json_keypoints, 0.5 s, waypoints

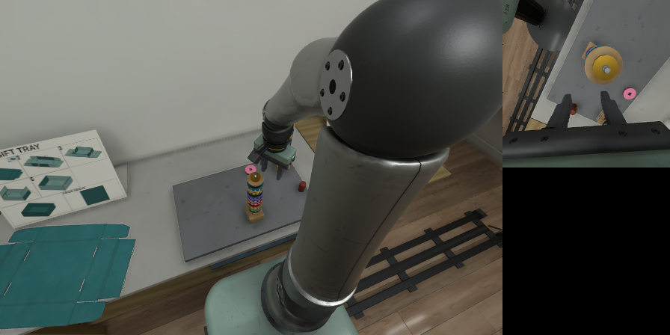R 362 -68 281, 0 0 -100, 82 58 0, 45. Base. Head -19 52. Camera 3 125 818, 58 -20 -79, -33 -94 0
{"arm": {"points": [361.9, -68.0, 401.0, 335.3, -86.9, 281.0, 388.4, -49.3, 280.9]}, "base": [0.0, 0.0, 0.000], "head": [-0.336, 0.909]}

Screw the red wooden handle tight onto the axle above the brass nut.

{"arm": {"points": [372.7, -130.6, 339.0, 373.0, -164.1, 219.2, 373.7, -99.0, 218.7]}, "base": [0.0, -0.1, 0.000], "head": [-0.339, 0.908]}
